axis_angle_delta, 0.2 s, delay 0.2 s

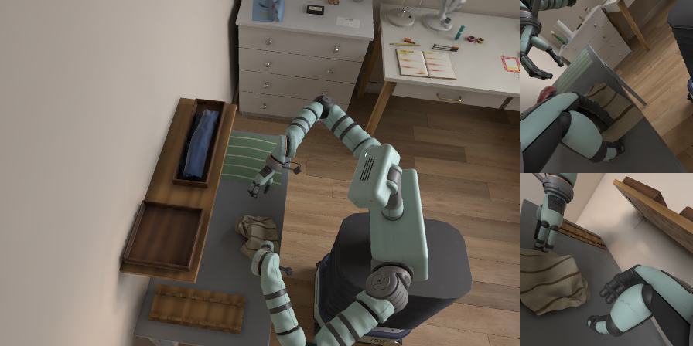R 554 -91 906, 4 21 -98, 74 65 17, 30, tips 13 18 105, 17 61 105, 3 60 105. L 505 118 833, 0 3 -100, -8 100 3, 26, tips 13 -20 104, 17 -59 106, 3 -59 105. Base. Camera 522 623 2111, 3 -55 -83, -99 -11 4

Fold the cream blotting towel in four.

right position: 0.0 0.0 0.0; gripper: 3.0; thumb: 0.0 0.0 0.0; index: 0.0 0.0 0.0; middle: 0.0 0.0 0.0
left position: -2.3 -1.9 -0.6; rotation: -0.54 -0.04 0.84 4.2; gripper: 2.6; thumb: 0.0 0.1 0.0; index: 0.0 0.0 0.0
base: 0.0 0.0 0.0
